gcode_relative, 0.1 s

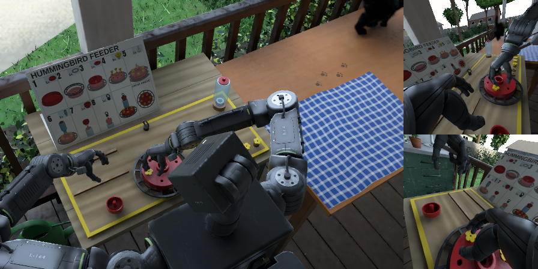R 439 -32 94, -27 30 -92, 86 49 -10, 33, tips 12 16 105, 20 62 105, 5 62 105, -8 34 56, -18 33 50. L 470 128 173, -32 -39 -87, -77 64 0, 50, tips 13 -8 104, 20 -71 105, 5 -70 105, -8 -34 55, -18 -33 50. Base. Camera -196 277 1281, 47 -36 -81, -51 -85 8

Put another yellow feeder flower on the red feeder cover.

T1 G91 G1 X-2.0 Y-15.2 Z0.0 A0.4 B-0.3 C-0.2 S35.2
